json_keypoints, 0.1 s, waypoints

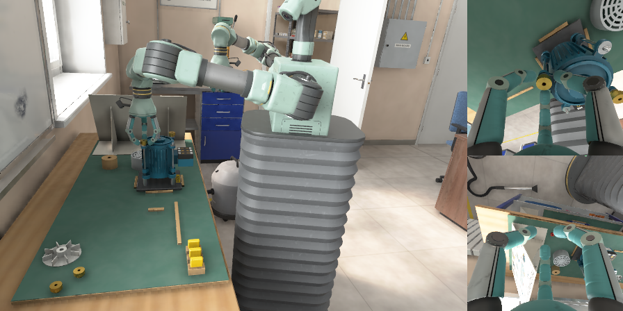R 329 -413 316, 0 1 -100, 5 100 1, 31, tips 0 -23 147, 20 12 146, -20 12 147. L 534 47 199, 0 0 -100, 26 -97 0, 32, tips 0 24 146, 21 -12 146, -21 -12 146. Base. Camera 176 1104 576, 4 -93 -36, -100 -7 6
{"right": {"points": [328.7, -413.7, 435.6, 327.6, -438.4, 315.4, 330.1, -387.6, 315.7], "thumb": [0.0, -23.2, 146.6], "index": [20.4, 11.7, 146.4], "middle": [-20.4, 11.7, 146.6]}, "left": {"points": [533.8, 46.7, 319.0, 540.2, 22.0, 198.9, 526.9, 71.9, 199.1], "thumb": [0.0, 23.7, 146.1], "index": [20.6, -12.1, 146.1], "middle": [-20.5, -12.2, 146.2]}, "base": [0.0, 0.0, 0.000]}

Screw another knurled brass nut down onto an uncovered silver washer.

{"right": {"points": [328.8, -413.5, 435.6, 327.7, -438.1, 315.5, 330.2, -387.8, 315.7], "thumb": [0.0, -23.0, 146.6], "index": [19.6, 11.7, 146.3], "middle": [-20.4, 11.8, 146.5]}, "left": {"points": [534.6, 47.1, 319.0, 554.2, 31.3, 198.9, 514.1, 63.3, 199.2], "thumb": [0.0, 23.2, 146.1], "index": [20.0, -12.0, 146.0], "middle": [-19.6, -11.5, 146.1]}, "base": [-0.5, -0.4, 0.001]}
